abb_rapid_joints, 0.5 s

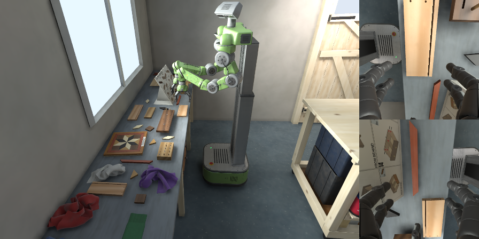R joints -13 -26 86 48 54 -137 -113, 462 -100 926, -1 3 -100, -100 2 1, 104, tips 19 -60 147, 18 60 147, -18 60 147, -18 -60 147. L joints -27 -29 78 60 54 -141 -99, 412 29 910, 0 0 -100, 100 0 0, 100, tips 18 58 147, 18 -58 147, -18 -58 147, -18 58 147. Torso joints 738. Base. Camera 221 1730 1729, 12 -85 -51, -99 -11 -5
T_ROB_R: MoveAbsJ [-13.3,-25.8,85.6,47.9,53.8,-137.3,-113.2], vmax, fine, tool0;
T_ROB_R: g_MoveTo 103.7;
T_ROB_R: Set_thumb [18.9,-59.8,146.5];
T_ROB_R: Set_index [18.4,59.9,146.8];
T_ROB_R: Set_middle [-18.4,59.7,147.1];
T_ROB_R: Set_ring [-18.4,-60.2,146.8];
T_ROB_L: MoveAbsJ [-26.9,-28.6,78.1,59.8,54.4,-140.6,-98.8], vmax, fine, tool0;
T_ROB_L: g_MoveTo 99.8;
T_ROB_L: Set_thumb [18.0,57.8,146.6];
T_ROB_L: Set_index [18.4,-58.0,146.9];
T_ROB_L: Set_middle [-18.4,-57.7,146.8];
T_ROB_L: Set_ring [-18.4,58.0,146.9];
Set_torso [738.5];
Set_base [0.0,0.0,0.0];

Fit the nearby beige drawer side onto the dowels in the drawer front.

T_ROB_R: MoveAbsJ [-13.3,-25.8,85.5,48.0,53.7,-137.2,-113.3], vmax, fine, tool0;
T_ROB_R: g_MoveTo 104.2;
T_ROB_R: Set_thumb [18.8,-60.0,146.5];
T_ROB_R: Set_index [18.4,60.2,146.7];
T_ROB_R: Set_middle [-18.4,60.1,147.0];
T_ROB_R: Set_ring [-18.4,-60.3,146.8];
T_ROB_L: MoveAbsJ [-27.0,-26.0,68.2,59.6,45.2,-127.2,-107.9], vmax, fine, tool0;
T_ROB_L: g_MoveTo 100.3;
T_ROB_L: Set_thumb [18.0,57.9,146.6];
T_ROB_L: Set_index [18.4,-57.7,146.8];
T_ROB_L: Set_middle [-18.4,-58.1,146.8];
T_ROB_L: Set_ring [-18.4,58.3,146.8];
Set_base [0.1,0.1,0.0];
